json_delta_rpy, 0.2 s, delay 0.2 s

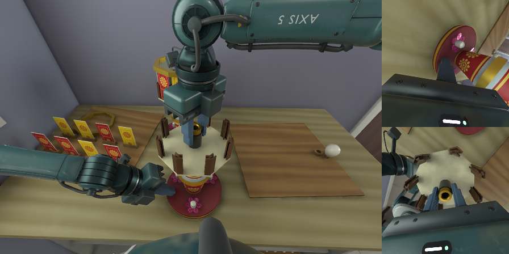R 362 28 242, 1 1 -100, 79 -62 0, 31. L 334 94 35, 27 -59 -76, 31 -70 65, 0. Base. Head 6 41. Camera 112 9 483, 75 8 -66, 11 -99 0

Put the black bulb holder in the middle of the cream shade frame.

{"right": {"position": {"x": -0.3, "y": 0.7, "z": -0.3}, "rotation": {"roll": -0.1, "pitch": -0.1, "yaw": -12.0}, "grip": 0.21}}
